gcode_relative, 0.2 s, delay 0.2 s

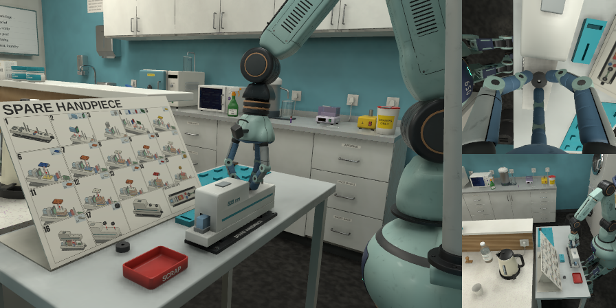R 316 122 93, 0 9 -100, 92 -38 -4, 24, tips 0 -20 147, 18 10 147, -18 10 146. Base. Camera -75 800 327, 53 -82 -22, -83 -55 4

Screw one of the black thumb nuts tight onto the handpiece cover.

G91 G1 X0.0 Y0.0 Z0.0 A0.0 B0.0 C0.0 S4.8
M100 (thumb) 0.0 11.5 -6.5
M100 (index) -13.9 -8.1 -8.6
M100 (middle) 12.7 -7.8 -7.8
